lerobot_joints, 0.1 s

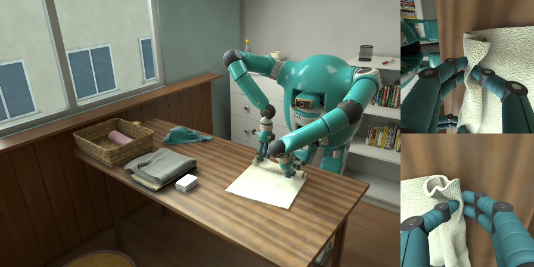R joints 127 41 -127 123 78 -42 -73, 382 -94 791, 10 0 -100, -100 -1 -10, 3, tips 0 -20 144, 12 0 146, -12 0 145. L joints 100 32 -100 62 -49 94 44, 416 85 801, -69 0 -72, 72 1 -69, 2, tips 0 14 144, 12 -5 148, -12 -6 148. Torso joints 435. Base. Camera 1610 655 1557, -66 -63 -40, -67 74 -6
{"right_j1.pos": 127.3, "right_j2.pos": 41.0, "right_j3.pos": -127.2, "right_j4.pos": 122.7, "right_j5.pos": 78.0, "right_j6.pos": -41.8, "right_j7.pos": -73.2, "right_grip.pos": 2, "right_thumb_x.pos": 0.0, "right_thumb_y.pos": -20.1, "right_thumb_z.pos": 143.7, "right_index_x.pos": 11.5, "right_index_y.pos": -0.1, "right_index_z.pos": 146.2, "right_middle_x.pos": -11.5, "right_middle_y.pos": -0.1, "right_middle_z.pos": 145.2, "left_j1.pos": 100.2, "left_j2.pos": 32.0, "left_j3.pos": -99.5, "left_j4.pos": 62.5, "left_j5.pos": -48.8, "left_j6.pos": 93.9, "left_j7.pos": 44.3, "left_grip.pos": 2, "left_thumb_x.pos": 0.0, "left_thumb_y.pos": 13.5, "left_thumb_z.pos": 144.3, "left_index_x.pos": 11.5, "left_index_y.pos": -5.0, "left_index_z.pos": 148.2, "left_middle_x.pos": -11.5, "left_middle_y.pos": -6.1, "left_middle_z.pos": 147.8, "t1.pos": 434.9, "forward.pos": 0.0, "left.pos": 0.0, "turn_left.pos": 0.0}

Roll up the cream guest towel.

{"right_j1.pos": 127.5, "right_j2.pos": 41.0, "right_j3.pos": -126.7, "right_j4.pos": 124.7, "right_j5.pos": 77.9, "right_j6.pos": -42.4, "right_j7.pos": -71.7, "right_grip.pos": 0, "right_thumb_x.pos": 0.0, "right_thumb_y.pos": -13.6, "right_thumb_z.pos": 141.8, "right_index_x.pos": 11.5, "right_index_y.pos": -7.4, "right_index_z.pos": 142.6, "right_middle_x.pos": -11.5, "right_middle_y.pos": -5.3, "right_middle_z.pos": 142.6, "left_j1.pos": 100.1, "left_j2.pos": 31.9, "left_j3.pos": -99.6, "left_j4.pos": 62.3, "left_j5.pos": -48.8, "left_j6.pos": 94.0, "left_j7.pos": 44.2, "left_grip.pos": 0, "left_thumb_x.pos": 0.0, "left_thumb_y.pos": 4.2, "left_thumb_z.pos": 141.0, "left_index_x.pos": 11.5, "left_index_y.pos": 7.0, "left_index_z.pos": 142.9, "left_middle_x.pos": -11.5, "left_middle_y.pos": 4.5, "left_middle_z.pos": 142.7, "t1.pos": 435.0, "forward.pos": 0.0, "left.pos": -0.2, "turn_left.pos": 0.0}
